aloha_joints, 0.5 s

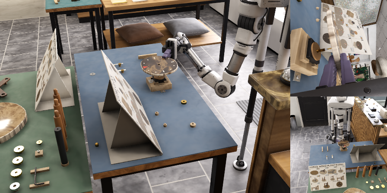R joints 138 -15 -107 125 -98 108 -142, 656 56 117, 37 93 -5, 1 5 100, 10. Torso joints 641. Base. Camera 678 1563 834, 5 -85 -53, -100 -4 -3
[2.404, -0.263, -1.863, 2.174, -1.709, 1.882, -2.473, 0.09, 0.641, 0.000, 0.000, 0.000]

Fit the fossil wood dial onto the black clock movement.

[2.320, -0.178, -1.805, 2.137, -1.660, 1.800, -2.541, 0.00, 0.641, 0.000, 0.000, 0.000]
